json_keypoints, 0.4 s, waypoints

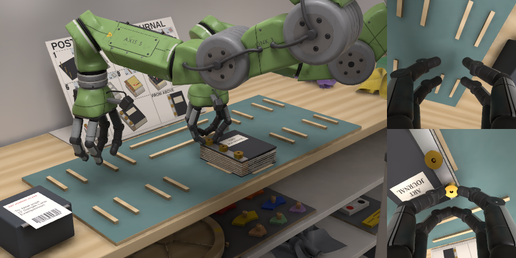R 461 36 66, 11 -5 -99, 44 90 0, 14, tips 18 -15 146, 18 15 146, -18 5 143, -18 -5 143. L 481 329 110, 0 0 -100, -32 95 0, 32, tips 18 24 147, 18 -24 146, -18 -24 147, -18 24 146. Base. Camera -495 939 626, 69 -62 -38, -67 -74 -2
{"right": {"points": [447.3, 42.7, 185.0, 453.3, 21.1, 65.9, 468.1, 51.6, 66.0], "thumb": [18.4, -14.5, 145.9], "index": [18.4, 15.4, 146.0], "middle": [-18.4, 4.8, 142.9], "ring": [-18.4, -5.2, 142.5]}, "left": {"points": [480.4, 329.6, 229.8, 472.5, 354.3, 109.7, 489.4, 304.7, 109.8], "thumb": [18.5, 24.1, 146.7], "index": [18.4, -24.4, 146.2], "middle": [-18.4, -23.8, 146.7], "ring": [-18.4, 23.8, 146.4]}, "base": [0.0, 0.0, 0.000]}

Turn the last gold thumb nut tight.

{"right": {"points": [447.6, 43.2, 184.8, 456.5, 27.7, 65.7, 465.3, 45.9, 65.7], "thumb": [18.8, 8.9, 134.7], "index": [18.4, -19.4, 127.0], "middle": [-18.4, -19.0, 128.1], "ring": [-18.4, 17.3, 128.9]}, "left": {"points": [481.1, 329.9, 229.3, 473.1, 354.5, 109.2, 490.1, 304.9, 109.4], "thumb": [18.5, 23.3, 146.6], "index": [18.4, -25.0, 147.0], "middle": [-18.4, -23.5, 146.8], "ring": [-18.4, 23.1, 146.3]}, "base": [0.0, -0.1, 0.000]}
